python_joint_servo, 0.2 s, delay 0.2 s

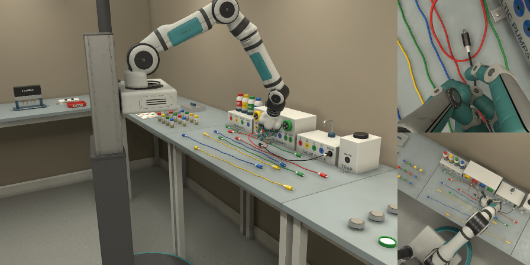R joints 4 56 95 47 42 23, 605 85 67, 0 49 -87, 40 -80 -45, 22, tips 0 31 91, 15 -5 146, -3 -10 125, 8 -13 109, -15 -5 146. Torso joints 767. Base. Camera -124 -1477 578, 25 93 -27, 96 -27 -3
arm.servo_j([0.071, 0.971, 1.658, 0.814, 0.735, 0.410])
arm.gripper.move(0.022)
arm.move_thumb(0.000, 0.031, 0.091)
arm.move_index(0.015, -0.005, 0.146)
arm.move_middle(-0.003, -0.010, 0.125)
arm.move_ring(0.008, -0.013, 0.109)
arm.move_little(-0.015, -0.005, 0.146)
torso.move(0.767)
base.move(0.000, 0.000, 0.000)

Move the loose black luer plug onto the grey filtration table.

arm.servo_j([0.089, 1.063, 1.621, 1.054, 0.783, 0.596])
arm.gripper.move(0.031)
arm.move_thumb(0.000, 0.028, 0.100)
arm.move_middle(-0.012, -0.018, 0.109)
arm.move_ring(0.012, -0.017, 0.093)
arm.move_little(-0.016, -0.005, 0.147)
